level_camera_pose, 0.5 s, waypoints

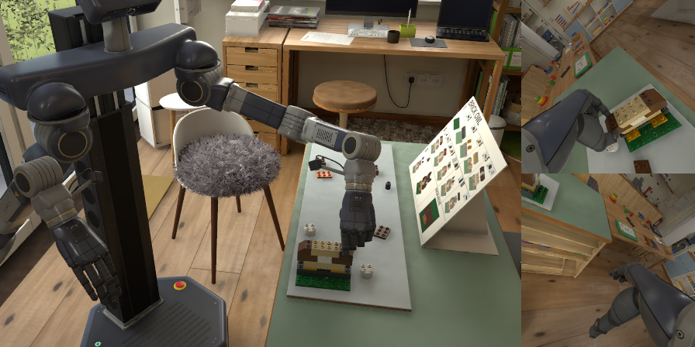R -334 707 762, 0 100 0, 76 0 -64, 96, tips 15 -12 123, 21 106 124, 4 106 125, -13 107 122, -28 104 102. L 195 745 900, 0 100 1, 16 -1 99, 16, tips 15 -24 124, 15 -65 125, 7 -45 63, -10 -43 56, -22 -42 51. Base. Camera 1601, 0 51 86, 100 0 0
R417677441500600500576500436096t500500500i500500500m500500500r500500500l500500500 L549686475500600501516499599016t500500500i500500500m500500500r500500500l500500500 B500500500

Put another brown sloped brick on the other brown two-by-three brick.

L549687475500600501516499599070t499536499i500461499m499501511r500503508l500502507
